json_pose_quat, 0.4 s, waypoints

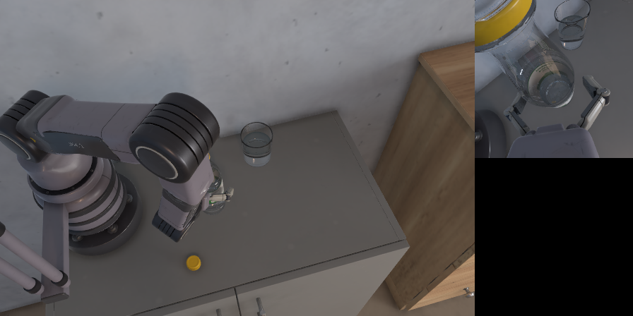R 270 -46 88, 38 66 -65, 87 -50 0, 92. Camera 261 -516 853, 10 56 -82, 97 -25 -6
{"arm": {"position": [0.270, -0.046, 0.088], "rotation": [0.209, -0.785, -0.454, -0.365], "gripper": 0.092}}

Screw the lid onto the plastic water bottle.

{"arm": {"position": [0.251, -0.078, 0.074], "rotation": [0.149, -0.815, -0.452, -0.330]}}
